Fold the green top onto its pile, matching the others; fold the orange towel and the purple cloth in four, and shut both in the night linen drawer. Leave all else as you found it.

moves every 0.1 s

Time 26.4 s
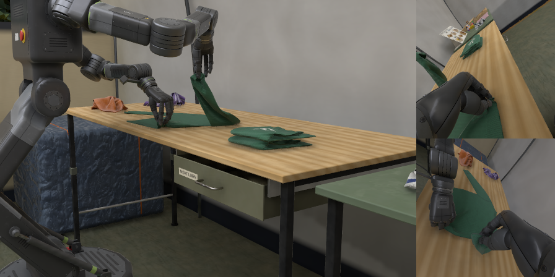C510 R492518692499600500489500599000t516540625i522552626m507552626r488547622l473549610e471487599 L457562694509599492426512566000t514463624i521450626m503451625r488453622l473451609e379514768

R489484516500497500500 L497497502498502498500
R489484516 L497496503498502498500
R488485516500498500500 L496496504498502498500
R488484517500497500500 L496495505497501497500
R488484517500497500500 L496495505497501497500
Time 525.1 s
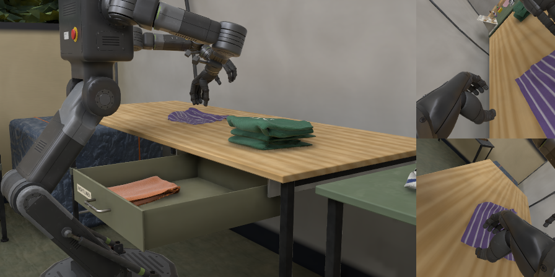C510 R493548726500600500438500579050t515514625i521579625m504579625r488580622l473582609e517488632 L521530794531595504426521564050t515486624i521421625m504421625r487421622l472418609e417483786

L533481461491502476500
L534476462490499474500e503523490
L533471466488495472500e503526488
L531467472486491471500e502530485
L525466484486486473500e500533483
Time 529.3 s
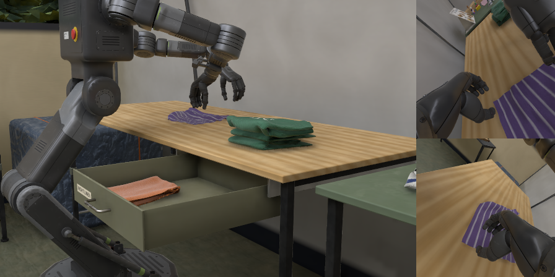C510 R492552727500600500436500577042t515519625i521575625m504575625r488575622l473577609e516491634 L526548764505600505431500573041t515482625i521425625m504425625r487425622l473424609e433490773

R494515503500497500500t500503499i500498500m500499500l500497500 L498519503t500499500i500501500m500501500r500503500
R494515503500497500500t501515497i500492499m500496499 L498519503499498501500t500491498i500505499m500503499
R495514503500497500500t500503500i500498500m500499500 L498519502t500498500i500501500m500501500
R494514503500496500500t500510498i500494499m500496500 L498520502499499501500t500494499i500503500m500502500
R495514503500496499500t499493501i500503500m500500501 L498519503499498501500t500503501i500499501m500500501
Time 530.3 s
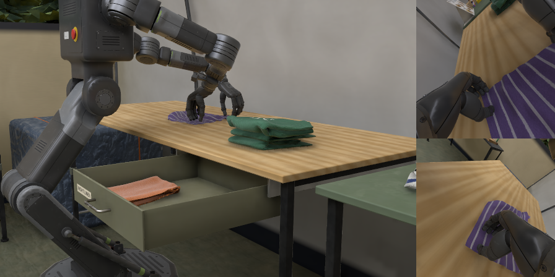C510 R489564729500600500430500571034t515522624i521572626m504571625r488572622l473574609e512498639 L525564766502600502428500570034t515478624i521429625m504429626r488428622l473426609e437496765

hold
R499500499 L499499499
R499501499 L499501499
R499502499 L499502499
R499503500 L499502499
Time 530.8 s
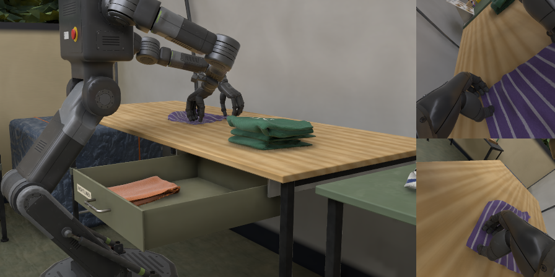C510 R489565729500600500430500571035t515522624i521571626m504571625r488572622l473574609e512498639 L525565766502600503428500570034t515478624i521429625m504429625r488428622l473426609e437496765

R499503500 L499502499
R499502500 L499502499
R500502499 L499502499
R500503499 L499502500
R500503499 L498503500
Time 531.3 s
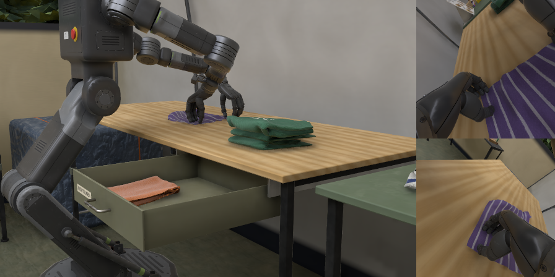C510 R488566730500600500430500571034t515522624i521571626m504571625r488572622l473574609e511499640 L525566766502600502428500570034t515478624i521429625m504429625r488428622l473426609e438496763

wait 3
Li500499501
hold
hold
Rt500500501 Li500498500
hold
hold
Li500497501
Rt500504500i500496500m500498500r500497500l500497500 Lt500498500i500501500m500502500r500503500l500503500
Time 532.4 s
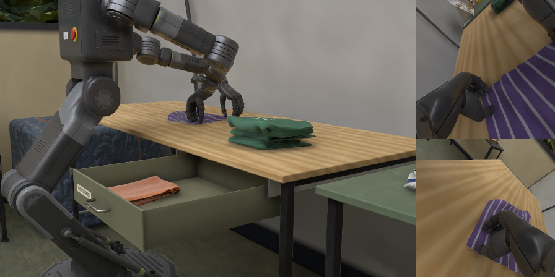C510 R489566730500600500430500572034t515523625i521571626m504571625r488572622l473574609e511499640 L525566766502600502428500570034t515477624i521429625m504429625r488428622l473426609e438496763

R499503499t500506500i500494500m500495500r500494500l500495500 Lt500495500i500504500m500504500r500505500l500505500
Ri500494500l500495500 Lm500504500r500505500l500505500
Rt500507499i500494499m500495500r500494500l500495500 Lt500495500i500504500m500504500r500505500l500505500
R499502499t500507499i500494499m500495500r500494500l500495500 Lt500495500i500504500m500504500r500505500l500505500
Ri500495500m500495500r500494500l500495500 Lt500495500i500504500m500504500r500505500l500505500
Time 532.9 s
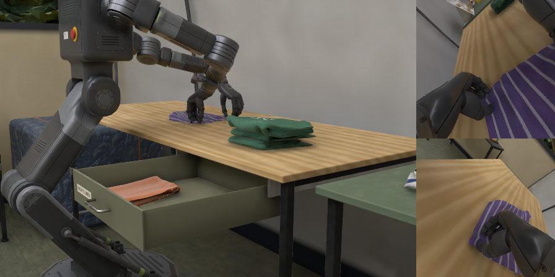C510 R489566730500600500430500572020t515528624i521563625m504564625r488563622l472567609e511499640 L525566766502600502428500570025t515474625i521434625m504434625r488436622l473434609e438496763

Rt500504500m500495500r500494500l500495500 Lt500494499i500504500m500504500r500505500l500505500
R499502499t500504500i500496500m500495500r500494500l500495500 Lt500494499i500504500m500504500r500505500l500505500
Rt500504500i500495500m500495500r500494500l500495500 Lt500495500i500504500m500504500r500505500l500505500
Rt500505500i500495500m500495500r500494500l500495500 Lt500497500i500504500m500504500r500505500l500505500
R499503499t500505500i500495500m500495500r500494499l500495500 Lt500496500i500504500m500504500r500505500l500505500
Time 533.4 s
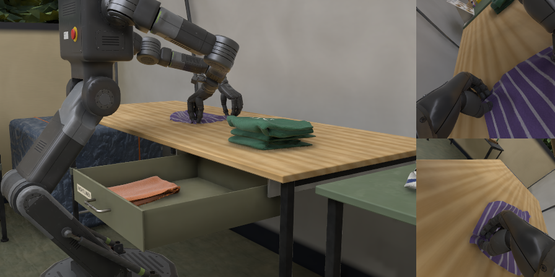C510 R489566730500600500430500572008t515534624i521556626m504556625r488553622l472558609e511499640 L525566766502600502428500570012t515467624i521440625m504441625r487444622l472442609e438496763

Rt500505500i500494500m500495500r500494499l500495500 Lt500495500i500504500m500504500r500505500l500505500
Rt500505500i500494500m500495500l500495500 Lt500495500i500504500m500504500r500506500l500505500
R499502498t500505500i500494499m500495500l500495500 Lt500495500i500504500m500505500r500506500l500505500
Rt500503499i500494498m500494499r500499500l501495500 Lt500494500i500504500m500505500l500504500
R499503499t502519493i499488495m500494497 Lt500493499i500504500m500505500l500503500
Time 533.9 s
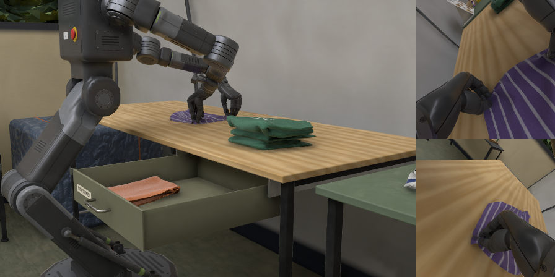C510 R489566730500600500430500571000t515537625i522551626m504550626r488547621l472550609e511499640 L525566766502600502428500570001t515463625i521446625m504448625r487452622l472450609e438496763

Rt504535484i497480491m501491495 L499503499t500492499i500505500m500505500
Rt507546473i496474486m501488492 Lt500492499i500505499
Rt508544474 Lt500496499i500506499
L498502500t501479492i499510496m500506497
Lt504463482i498518492m501510494
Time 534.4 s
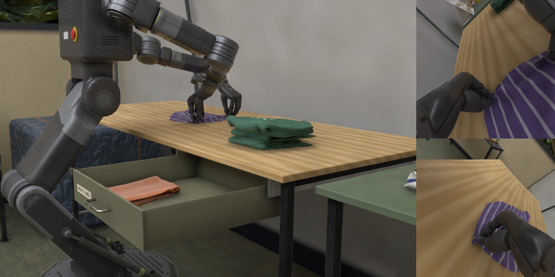C510 R489566730500600500430500572000t514540624i522550625m507551626r488547621l473549609e511499640 L525566766502600503428500570000t515462626i521449626m504451626r487453622l472451609e438496763

Lt506452471i497525487m501514492
L499502499
L499503499
R499503498 Lt507455472
hold
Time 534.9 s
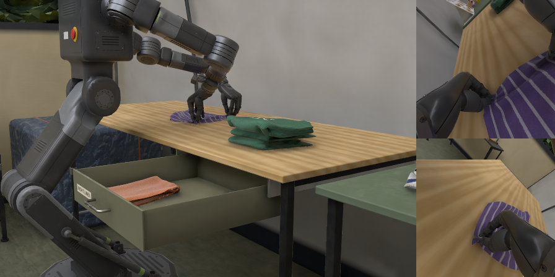C510 R489566730500600500430500572000t514540624i522550626m507551626r488547621l473549609e511499640 L525566766502600502428500570000t514459625i521449626m505451626r487453622l472451609e439496763

L498503500
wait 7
L498504500
hold
L498503500
hold
hold
hold
hold
hold
R499497499 L498497500
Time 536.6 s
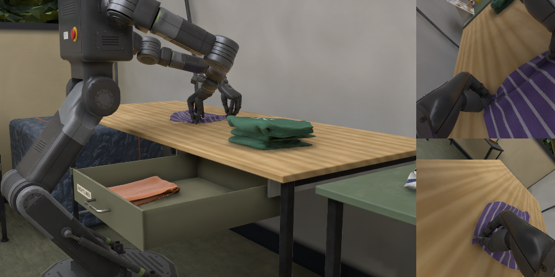C510 R488566730500600500430500571000t514540624i522550626m507551626r488547621l473549609e511499640 L525566766502600502428500570000t514459625i521449626m505451626r487453622l472451609e439496763

R499492499 L497491500501501500500
R499487500 L498486500
R499485500500499499500 L498484500500501500500
R498484499 L498484499500501500500
R499486499 L498486499
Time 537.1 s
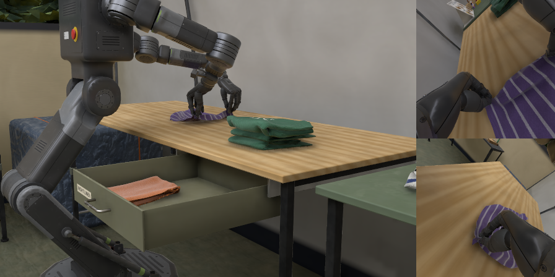C510 R488560730501600500429500571000t513540624i522550625m507551626r488547621l473549609e513496639 L525559767502600503429499571000t514459625i521449626m505451626r487453622l472451609e436495767

R500491500 L499491498500501500500
R500496500 L499496499
hold
R499499499
hold
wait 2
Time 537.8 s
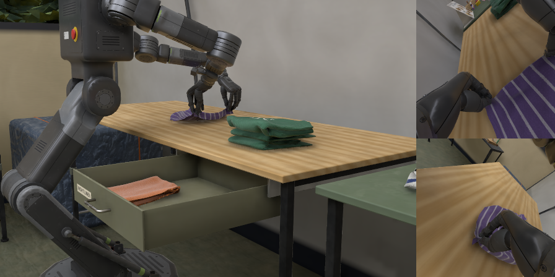C510 R488558730501600500429500571000t513540624i522550625m507551626r488547621l473549609e513495639 L525558766502600503430499571000t514459625i521449626m505451626r487453622l472451609e435494768

R498489498500501501500 L499488497
R497478497 L499477495500501499500
R497471497501502501500 L499471495500502499500
R497471497501502501500 L499472494
R497473497501502501500e506486495 L499472494500502500500
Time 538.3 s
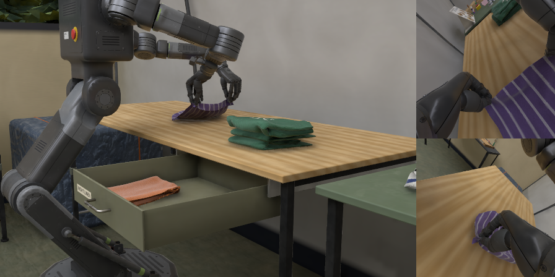C510 R487548729499600501431499573000t513540624i522550625m507551626r488547621l473549609e515492637 L525548765503600503431500572000t514459625i521449626m505451626r487453622l472451609e433491771

R497472497e506485496 L499472494
R497472497501502501500e505487496 L499472495500502500500
R497472497e505488495 L498473495
R497472497501502501500e504488495 L499471494499502500500e501486505
R497473496e504488495 L499473494
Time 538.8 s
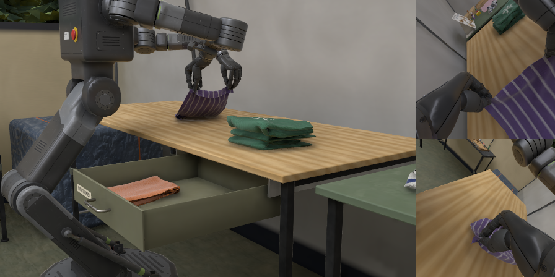C510 R486533727497600503434496575000t514540624i522550625m507551626r488547621l473549609e518484634 L524533762503600502434500575000t514459625i521449626m505451626r487453622l472451609e433485775

R497472496501502502500 L499471495500501500500
R497473496 L498473494500502500500
R498472494501502501500 L500472491
R499471491501502501500 L501470488499502499500
R500471489502502501500 L501470487499502499500
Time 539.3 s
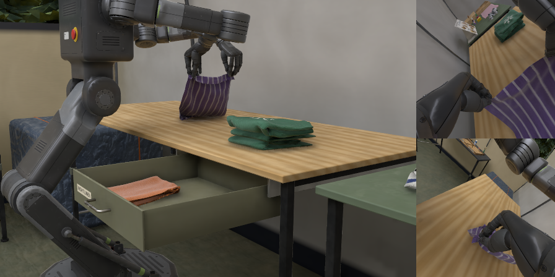C510 R485519724495600505436493577000t514540624i522550625m507551626r488547621l473549609e520478630 L525519758504600502436501577000t514459625i521449626m505451626r487453622l472451609e433479776

R500471489502501501500 L501471487499502499500
R500471489501501502500e503486489 L501471487
R499471490501502502500 L501471487499501499500
R499471490 L501470487499502499500
R499472489502501501500 L500471487499502499500e506485497
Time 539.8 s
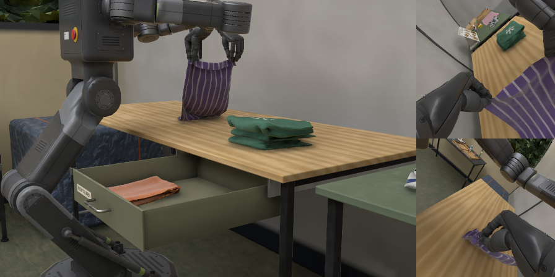C510 R486504719493600507438490578000t514540624i522550625m507551626r488547621l473549609e522472625 L526504751505600500438503578000t514459625i521449626m505451626r487453622l472451609e435473775

R500472489502501501500 L500471488499502499500e505484497
R500471490502502501500 L501472488e505485496
R499471490501502502500 L501471487498501499500
R500472489501502502500 L501471487498502499500
R501474488 L502474487
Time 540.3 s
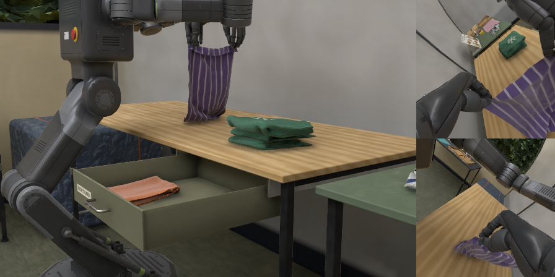C510 R486490714491599511441486580000t514540624i522550625m507551626r488547621l473549609e522466619 L527490745507600498440506580000t514459625i521449626m505451626r487453622l472451609e438465774

R503477487501501501500 L504477486499501499500
R504478487502501501500 L504478486499501499500
R505479487502501501500 L505478486499501499500
R504479487502501501500 L505479486499501499500
R504479487e498490488 L505479485499501499500
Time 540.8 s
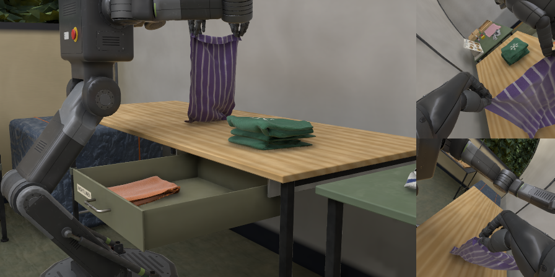C510 R489479707489598514443482580000t514540624i522550625m507551626r488547621l473549609e522463612 L530479738508600496442508581000t514459625i521449626m505451626r487453622l472451609e443460769

R504478487501501501500 L504479486499501499500
R504478487501501501500 L504477486499501499500
R504480487501501502500 L504479486498501499500
R504480489502501501500 L504479487
R502487493 L502487492
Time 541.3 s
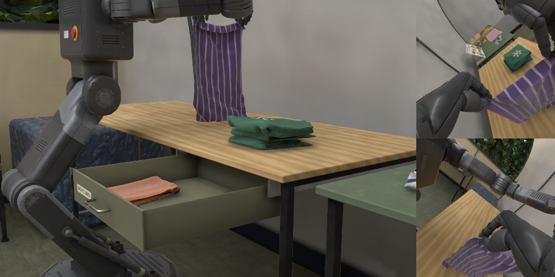C510 R492469701488598517444479580000t514540624i522550625m507551626r488547621l473549609e521460606 L533469730509599494443510582000t514459625i521449626m505451626r487453622l472451609e447453762

hold
hold
L498499501
hold
hold
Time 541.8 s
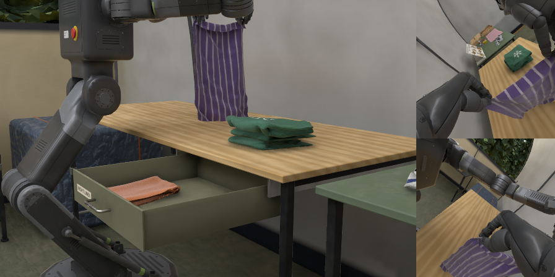C510 R492469701488598517444479580000t514540624i522550625m507551626r488547621l473549609e520459606 L533469730509599494443510581000t514459625i521449626m505451626r487453622l472451609e447452762

hold
R498499500
hold
hold
R498499501 L498499501
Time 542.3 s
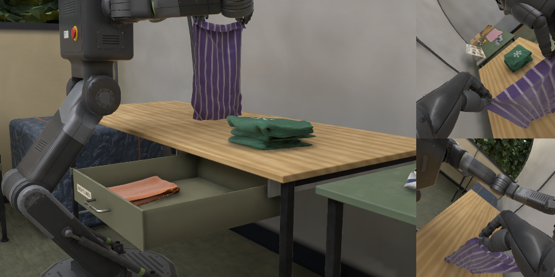C510 R492469701488598517444479580000t514540624i522550625m507551626r488547621l473549609e520459606 L533469730509599494443510581000t514459625i521449626m505451626r487453622l472451609e447452762

hold
hold
hold
hold
hold
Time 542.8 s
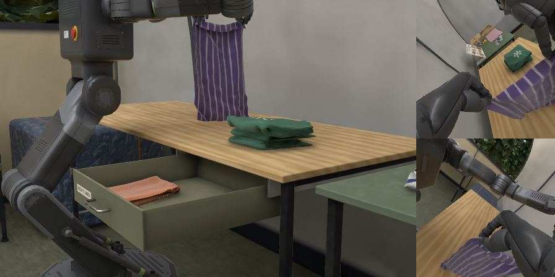C510 R492469701488598517444479580000t514540624i522550625m507551626r488547621l473549609e520459606 L533469730509599494443510581000t514459625i521449626m505451626r487453622l472451609e447452762

hold
hold
hold
hold
hold
